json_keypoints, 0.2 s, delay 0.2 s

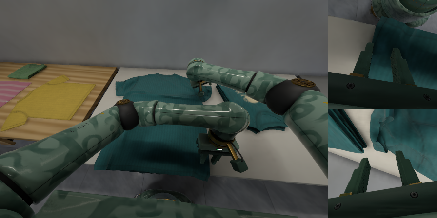R 686 -190 79, 49 -46 -74, -1 85 -53, 43. L 281 -148 53, -26 0 -97, 0 100 0, 30. Base. Camera 165 6 489, 62 5 -78, 8 -100 0
{"right": {"points": [627.6, -134.8, 168.4, 686.1, -216.9, 96.0, 685.8, -163.6, 62.6]}, "left": {"points": [311.9, -148.3, 169.5, 281.1, -123.0, 53.6, 281.1, -173.0, 53.4]}, "base": [0.0, 0.0, 0.000]}

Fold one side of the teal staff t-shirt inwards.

{"right": {"points": [641.8, -117.5, 140.0, 700.9, -211.0, 85.7, 700.5, -171.6, 46.1]}, "left": {"points": [311.0, -150.4, 156.4, 280.2, -125.2, 40.5, 280.2, -175.2, 40.4]}, "base": [0.1, -0.1, 0.000]}
